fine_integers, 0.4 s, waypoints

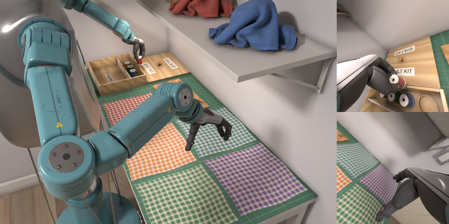R 383 -403 1030, 0 0 -100, 100 0 0, 96, tips 15 -12 123, 21 106 124, 4 106 125. L 466 446 917, 0 0 -100, -78 -62 0, 24, tips 16 -27 124, 21 -66 125, 4 -66 125. Base. Camera 53 -920 1587, 31 74 -59, 91 -41 -4
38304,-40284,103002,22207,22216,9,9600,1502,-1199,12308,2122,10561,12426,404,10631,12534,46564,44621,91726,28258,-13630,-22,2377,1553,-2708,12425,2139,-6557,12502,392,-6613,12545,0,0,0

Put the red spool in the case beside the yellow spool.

38305,-40286,102998,22206,22219,-5,9600,1500,-1198,12309,2123,10560,12426,403,10630,12534,43101,59706,91467,29574,-10766,-11,898,1554,-3574,12234,2109,-6088,12393,412,-6212,12426,1,4,0
